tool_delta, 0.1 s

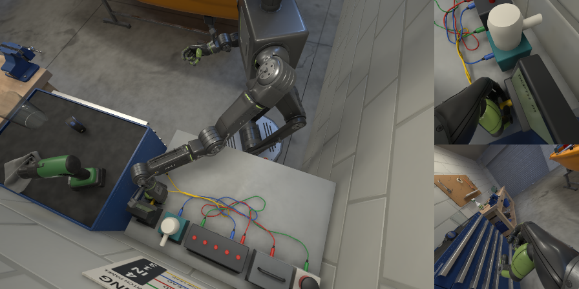R -220 812 804, -61 29 -74, -77 2 64, 15, tips 17 25 107, 17 68 107, 6 44 74, -10 40 66, -21 39 59. L -356 924 117, -54 83 -15, -82 -49 28, 1, tips 17 -35 105, 18 -57 107, 7 -45 62, -10 -43 56, -22 -42 51. Base. Camera 954, -7 92 38, 100 7 0

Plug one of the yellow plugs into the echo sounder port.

R500500502500500500501t500500500i500500500m500500500r500500500l500500500 L499501499500500500499t504484491i504518487m500500500r500501500l500500500 B500500500
